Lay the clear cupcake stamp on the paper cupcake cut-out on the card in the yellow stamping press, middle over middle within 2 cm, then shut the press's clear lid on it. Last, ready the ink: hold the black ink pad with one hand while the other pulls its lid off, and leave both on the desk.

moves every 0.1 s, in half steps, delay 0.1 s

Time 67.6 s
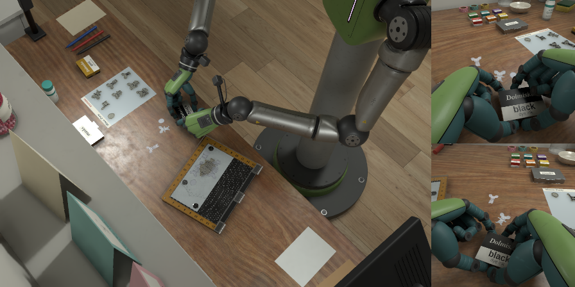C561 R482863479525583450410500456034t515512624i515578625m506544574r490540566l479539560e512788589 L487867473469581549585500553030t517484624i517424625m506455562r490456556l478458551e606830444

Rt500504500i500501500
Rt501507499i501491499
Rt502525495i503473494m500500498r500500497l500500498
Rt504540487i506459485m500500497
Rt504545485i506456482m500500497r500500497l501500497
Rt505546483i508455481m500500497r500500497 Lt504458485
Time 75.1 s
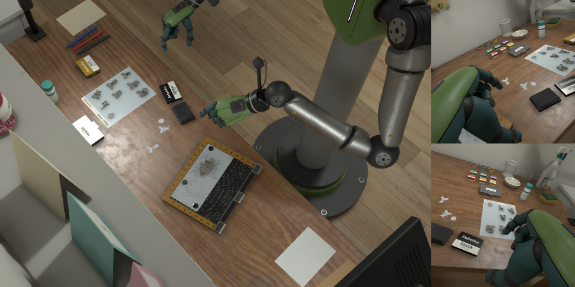C561 R476835524500592461410483460045t515506624i515588625m506544574r490540566l479539560e523767630 L509837461467590529590521539051t515499624i515407626m506457574r490460566l479461559e622823424

done
